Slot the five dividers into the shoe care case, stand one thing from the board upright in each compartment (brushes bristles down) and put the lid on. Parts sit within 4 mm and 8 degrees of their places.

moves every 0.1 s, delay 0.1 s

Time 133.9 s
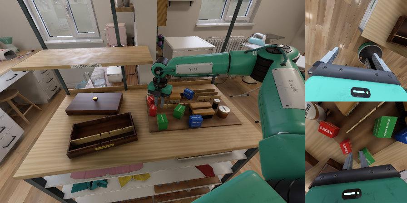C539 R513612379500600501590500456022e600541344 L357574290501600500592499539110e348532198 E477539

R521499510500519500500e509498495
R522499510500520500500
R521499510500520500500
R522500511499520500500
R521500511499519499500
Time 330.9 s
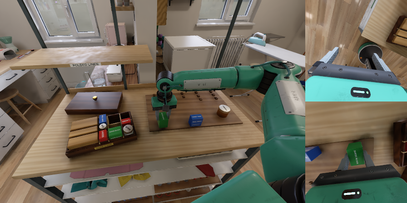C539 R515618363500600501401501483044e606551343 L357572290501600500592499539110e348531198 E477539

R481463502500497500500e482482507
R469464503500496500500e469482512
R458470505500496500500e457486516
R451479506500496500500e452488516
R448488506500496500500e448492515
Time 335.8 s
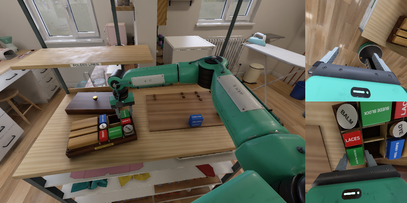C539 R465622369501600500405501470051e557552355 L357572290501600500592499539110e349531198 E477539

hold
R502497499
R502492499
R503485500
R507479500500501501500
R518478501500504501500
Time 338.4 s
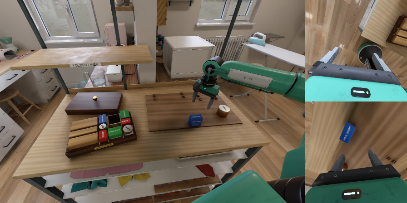C539 R573611380500600500432500573074e641557312 L357572290501600500592499539110e348531199 E477539

R553501505501516499500
R548502504501514499500
R542504504500512500500
R535506503500510500500
R527507502500506499500
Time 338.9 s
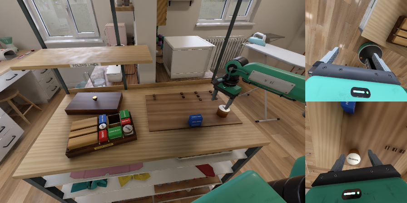C539 R598613382500600500453500588074e647560301 L357572290501600500592499539110e348531199 E477539

R519508501500503499500
R510507501
R503505499
R500502499
hold
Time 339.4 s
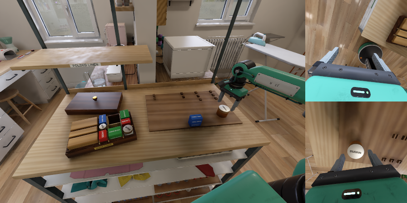C539 R605617383500600499457501590074e648560300 L357572290501600500592499539110e348531199 E477539

hold
hold
hold
R499499499
R498499498
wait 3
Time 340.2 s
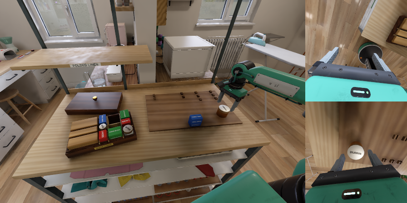C539 R605617383500600500457501590074e648560300 L357572290501600500592499539110e348531199 E477539

R501502499
R501507499501501500500
R501511499
R501512498
R501510498
R500507498
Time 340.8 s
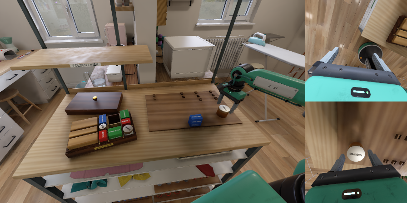C539 R605622383501600500457500590074e648561299 L357572290501600500592499539110e348531199 E477539

R500503499
hold
hold
R500498499500500500476
hold
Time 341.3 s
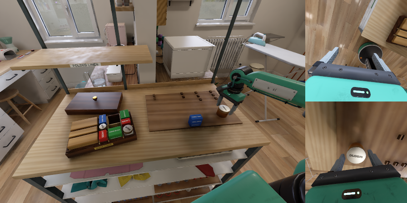C539 R605623383501600500457500590074e648561299 L357572290501600500592499539110e348531199 E477539

hold
hold
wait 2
R500494499500500500490
R500486499
R500473499
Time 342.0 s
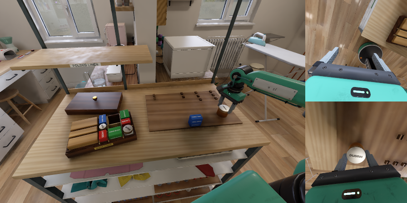C539 R605621383500600500457500590057e648561299 L357572290501600500592499539110e348531199 E477539

R498463499
R487459498
R474461496
R460471494500501500500
R450482493e487489522 Le500500502
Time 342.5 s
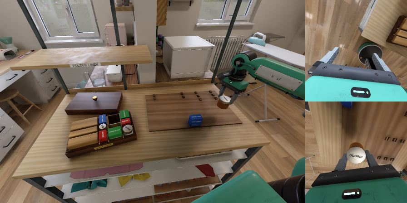C539 R596603381500600500458500591057e646559303 L357572290501600500592499539110e348531199 E477539

R445492492499502500500
R445494492
R444498491
R444498491500501501500
R444499491500502501500e476488529
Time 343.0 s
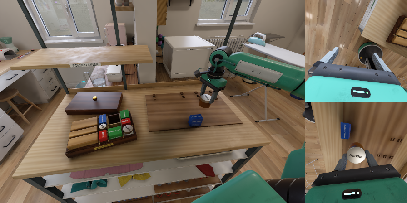C539 R567601378501600500460500592057e637553317 L357572290501600500592499539110e348531199 E477539

R444499492e471486531
R445498492500502500500
R444498492
R445498492500501500500
R445498493500501501500
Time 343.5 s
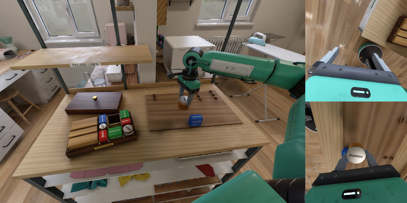C539 R537601374501600500463500593057e621547332 L357572290501600500592499539110e348531198 E477539

R445498493500502501500e458491528
R445499492e456489526
R445498492500501500500e454490524
R444498492500501500500e450493523
R444498493500502500500e450494520
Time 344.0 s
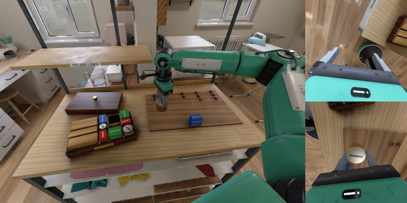C539 R508600371500600500465501594057e598543345 L357572290501600500592499539110e348531198 E477539

R445498493e450495517
R446498493501501501500e449496514
R445498493501501501500e446498512
R445499493501502501500e445498509
R445500493e445499506
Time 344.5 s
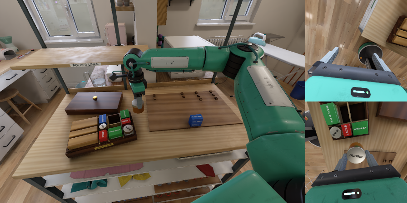C539 R478600367500600500468500595057e571540352 L357572290501600500592499539110e348531198 E477539

R447501493500501500500e446501503
R450504493500501500500e448504501
R457509494e455506499
R466513496501501501500
R480517498
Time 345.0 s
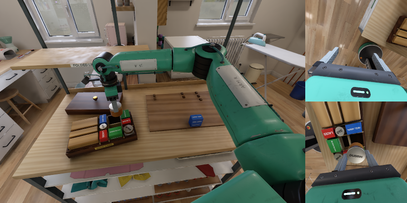C539 R454604364500600500469500595057e547542352 L357572290501600500592499539110e349531198 E477539

R492519499
R500516499
R502509499
R502504500
hold
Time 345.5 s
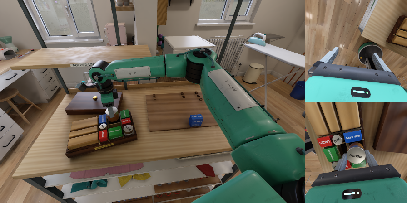C539 R451611364500600500470500595057e544546353 L357572290501600500592499539110e349531198 E477539

hold
hold
R502499499
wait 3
R502499500
R503499500
hold
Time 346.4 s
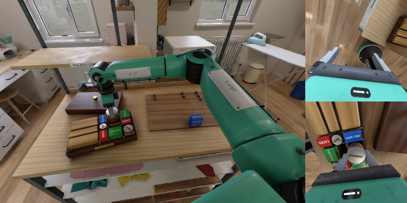C539 R452612364500600500470500595057e545546353 L357572290501600500592499539110e349531198 E477539

hold
hold
R501500499
R501502498
R501504498
R501504499
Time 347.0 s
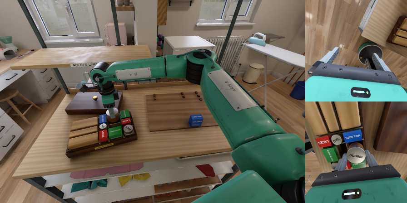C539 R452613364500600500470500595057e545547353 L357572290501600500592499539110e349531198 E477539

R501504499
R501504499
R502504499
R502504500
R501504500
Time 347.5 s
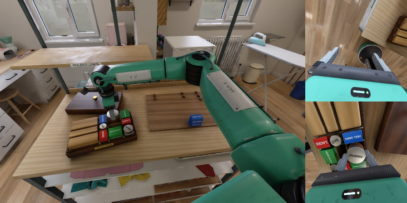C539 R452616364500600500470500595057e544548353 L357572290501600500592499539110e349531198 E477539

R501504499
R501504499
R502504499
R502504499
R501504499
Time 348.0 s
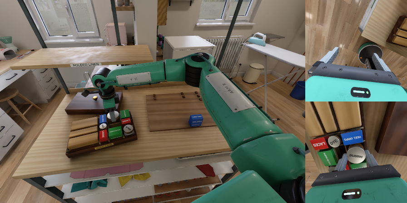C539 R452619364500600500470500595057e544550353 L357572290501600500592499539110e349531198 E477539

R501505500
R501505500
R501504499
R501503499
R502503499
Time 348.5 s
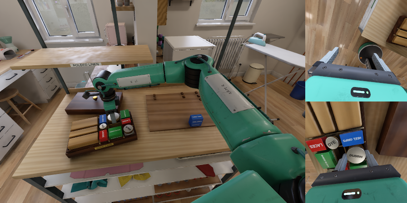C539 R452622364500600500470500595057e544551353 L357572290501600500592499539110e349531198 E477539

R502502499
hold
hold
R501500500500500500510
R501500500500500500507
hold
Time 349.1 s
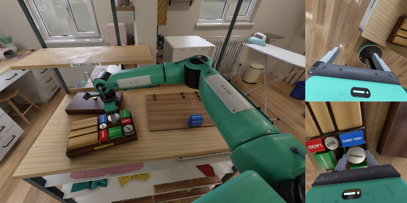C539 R452623364500600501470499595066e544552353 L357572290501600500592499539110e349531198 E477539

hold
R501498499
R502493499
R503486499
R508477500
R516473500
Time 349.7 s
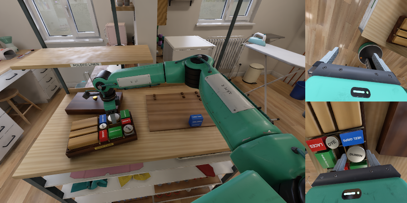C539 R452619364500600500470500595064e545549353 L357572290501600500592499539110e349531198 E477539

R533476499500502501500
R548484499500503500496
R557491499499503500500e552491499
R558496499499503500496e551496497
R557498499500503500500e553498494
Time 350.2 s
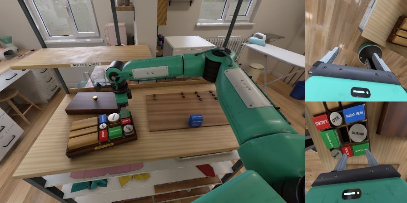C539 R473610364499600501473499596056e569544353 L357572290501600500592499539110e348531198 E477539

R557499499500503499497
R558499499499503499500
R558500499499503500497
R558500499500503500500
R557500499500503499500
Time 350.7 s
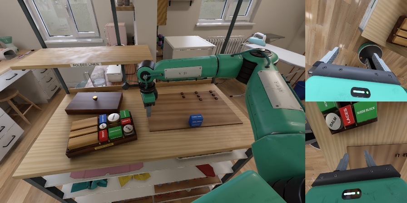C539 R502610364499600501478499598050e597546346 L357572290501600500592499539110e348531198 E477539

R557500499499503499500
R556500499500504500500e546505474
R557499499500504500500e547505470
R556499499500503500500e542506469
R554501499500503499500
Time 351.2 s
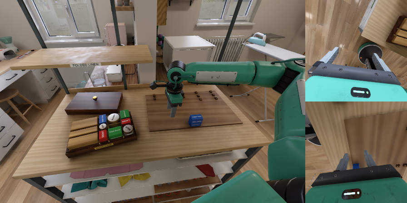C539 R531610364499600501485499599050e622549332 L357572290501600500592499539110e348531198 E477539

R551501499500503499500
R545502499
R539503499500502500500
R531504500
R524505499
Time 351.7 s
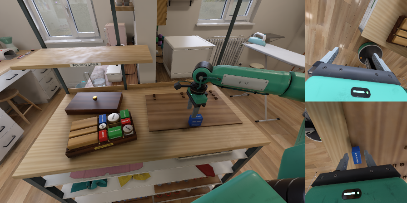C539 R555612364500600501489499599050e637554317 L357572290501600500592499539110e348531199 E477539

R514506499
R506506499
hold
R500501500
hold
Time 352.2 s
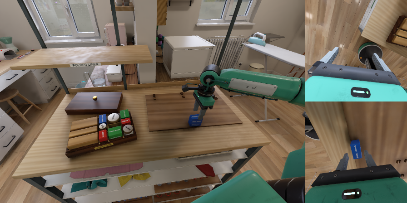C539 R560614364500600500489500599050e639556314 L357572290501600500592499539110e348531199 E477539

hold
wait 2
R499499498
hold
R499499499
hold
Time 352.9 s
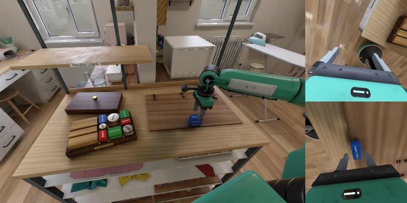C539 R560614364500600501489499599050e639556314 L357572290501600500592499539110e348531199 E477539

hold
hold
R501502499
R501505500500501499500
R501508500499501499500
R500509500
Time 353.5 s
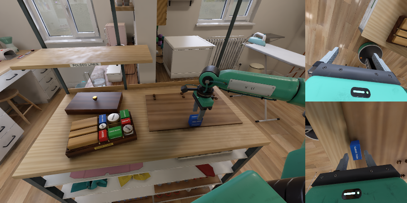C539 R560616364501600500490500599050e639556315 L357572290501600500592499539110e348531199 E477539

R500508499
R501505499
R501502499
hold
hold
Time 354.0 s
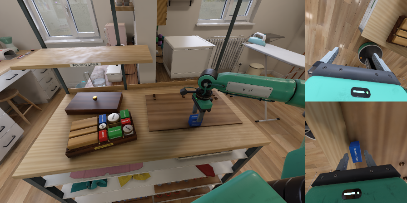C539 R560619365501600500490501599050e638556315 L357572290501600500592499539110e348531199 E477539

R500499499500500500474
hold
hold
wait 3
R500494499500500500490
R499486499
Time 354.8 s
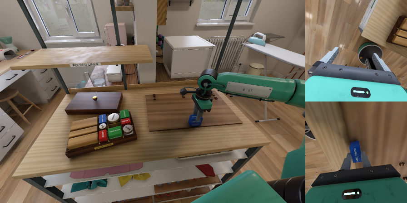C539 R560619364501600499490501599031e638556315 L357572290501600500592499539110e348531199 E477539

R496474499
R491465498500499500500e495489506
R477461497500498500500e486483516
R464462495499497500500
R453471494499497500500
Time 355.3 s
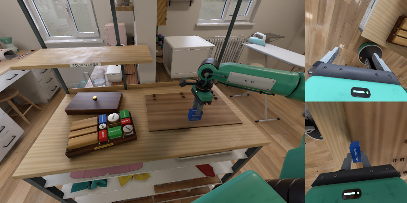C539 R553604364501600500488501599030e633550321 L357572290501600500592499539110e348531199 E477539

R447481493500497500500
R444490491500496500500
R443495491500496500500e455483533
R442498492500497501500
R442498492501497501500
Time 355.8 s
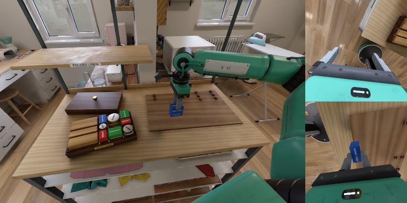C539 R524597360501600499482501598030e612542338 L357572290501600500592499539110e348531199 E477539

R443499491500497501500
R443499492500497501500e445491523
R443499492500497501500e443492520
R443498493501496500500e442493517
R443499492501496501500e442495513
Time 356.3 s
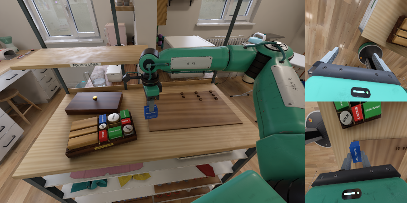C539 R494597356501600499476501597030e584538349 L357572290501600500592499539110e348531198 E477539

R443499492501497501500e442497510
R444501493500497501500e443500507
R446504493500497501500e444502504
R453510494500497501500e451506502
R462513495501498501500
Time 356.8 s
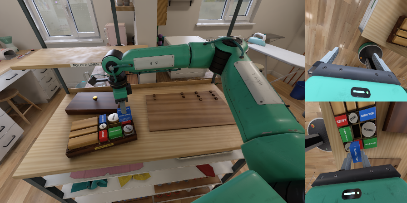C539 R464598352501600499471501596030e555537352 L357572290501600500592499539110e349531198 E477539

R478518497
R491521498
R499516500
R501510500
R502505500
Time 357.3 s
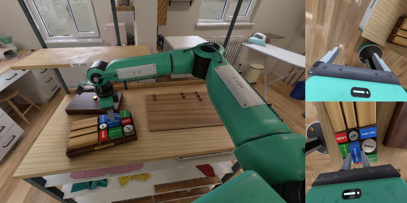C539 R455607351500600500469500595030e548542353 L357572290501600500592499539110e349531198 E477539

hold
R502500500
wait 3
R501499499
hold
R502499499
hold
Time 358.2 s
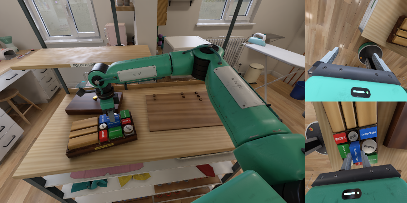C539 R455608351500600500470500595030e549542353 L357572290501600500592499539110e349531198 E477539

hold
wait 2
R501501499
R501504499500500499500
R501505499
R501505499
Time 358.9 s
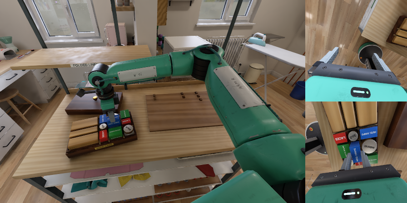C539 R455610351501600500470501595030e548543353 L357572290501600500592499539110e349531198 E477539

R502504499
R502504499
R502504500
R501505500
R501504500
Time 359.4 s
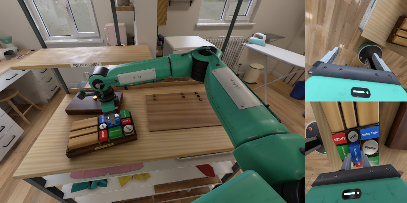C539 R456612351501600500470501595030e548544353 L357572290501600500592499539110e349531198 E477539

R501504499
R501504499
R501504499
R501504500
R502504500
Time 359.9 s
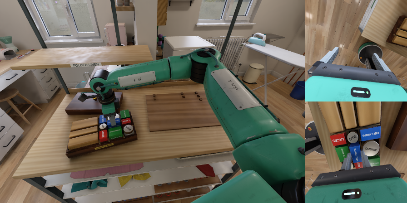C539 R455615351501600500470500595030e548546353 L357572290501600500592499539110e349531198 E477539

R502504499
R502504499
R501503499
R501502499
hold
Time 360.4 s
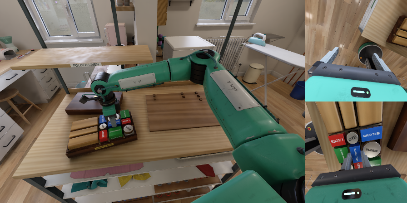C539 R455617351501600500470501595030e547547353 L357572290501600500592499539110e349531198 E477539

hold
hold
hold
R501499500500500500510
R501499500500500500508
hold
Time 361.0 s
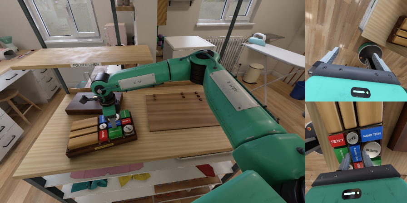C539 R455618351501600500470501595038e547547353 L357572290501600500592499539110e349531198 E477539

hold
R502498499
R501493499
R500487500500501501500
R495484504500504503500
R491485510499508505500
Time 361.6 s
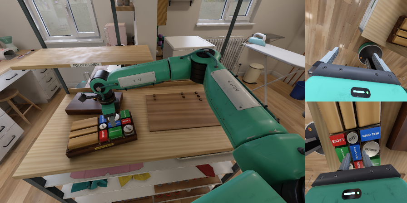C539 R454613352499600500472500596038e548545353 L357572290501600500592499539110e349531198 E477539

R487489513499512507500
R486495515499516508500
R485498514500517509500e499502500
R485498514500517510500
R485498513501517510500
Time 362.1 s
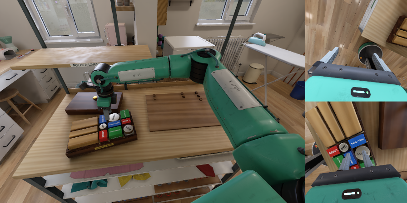C539 R447610359485599500498499600038e548545353 L357572290501600500592499539110e349531198 E477539

R486499514502517510500
R487501514503517511500
R487501514503517511503
R487501514503516510500
R487501514504516510500
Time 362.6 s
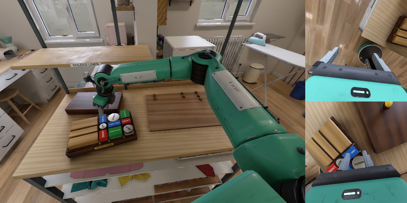C539 R439611367469594512529498596041e549548354 L357572290501600500592499539110e349531198 E477539

R487502514505516510500
R487502515505517510500
R488502515505517510500
R489502515506516510500
R489502515506516509500
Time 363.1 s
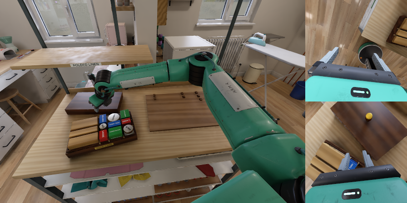C539 R432613375459586531556497583041e547549354 L357572290501600500592499539110e349531198 E477539

R488501516506517509500
R488500517506517508500
R489500518507517508500
R489499518507517508500
R489499519507517507500e477507496
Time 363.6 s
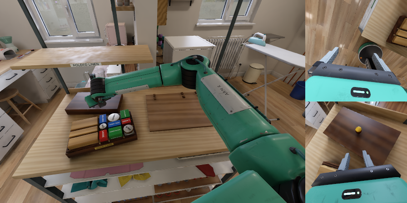C539 R425613385460575553579499561041e539552353 L357572290501600500592499539110e349531198 E477539

R489498519506518506500e472506494
R489497520506518506500e472507493
R490497520507518505500e469507491
R490495521507518504500
R490496520506518503500
